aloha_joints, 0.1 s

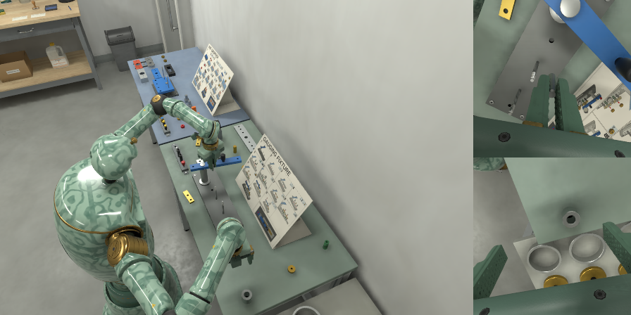R joints 136 78 -107 118 -122 130 -93, 390 -384 211, 0 -1 -100, 100 -6 0, 110. L joints 122 25 -98 94 146 -110 33, 490 91 206, -1 0 -100, 94 34 -1, 8. Torso joints 280. Base. Camera 216 -858 1252, 27 65 -71, 92 -40 -2
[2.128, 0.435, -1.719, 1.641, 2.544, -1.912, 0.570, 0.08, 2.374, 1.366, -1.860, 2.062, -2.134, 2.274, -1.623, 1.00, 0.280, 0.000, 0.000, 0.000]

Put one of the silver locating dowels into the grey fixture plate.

[2.106, 0.290, -1.711, 1.573, 2.516, -1.859, 0.617, 0.00, 2.373, 1.366, -1.859, 2.062, -2.133, 2.274, -1.623, 1.00, 0.280, 0.000, 0.000, 0.000]
